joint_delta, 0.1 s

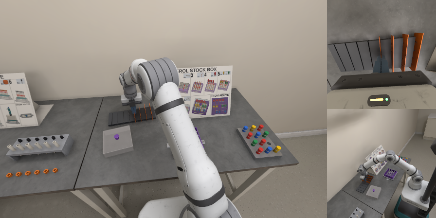R joints -22 43 81 0 56 17, 641 240 841, 0 0 -100, 10 -100 0, 0. Torso joints 402. Base. Camera 6 140 1439, 73 -9 -68, -12 -99 0

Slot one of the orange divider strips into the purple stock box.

R500488495500516500500
